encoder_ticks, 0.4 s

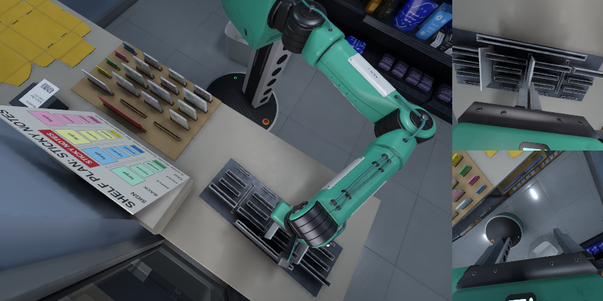R joints 152 82 -117 119 -65 115 -139, 377 -439 340, 0 0 -100, 0 -100 0, 110. L joints 86 97 -82 91 91 -93 14, 408 705 137, 0 -1 -100, 34 -94 0, 3. Torso joints 579. Base. Camera 591 595 795, -23 -24 -94, -86 51 8
3774,2977,719,3400,1313,3361,466,110,3024,3153,1111,3088,3082,984,2208,3,579,0,0,2048

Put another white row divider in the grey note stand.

3774,2977,719,3400,1313,3361,466,110,3014,3152,1103,3087,3082,1003,2209,0,579,0,0,2048
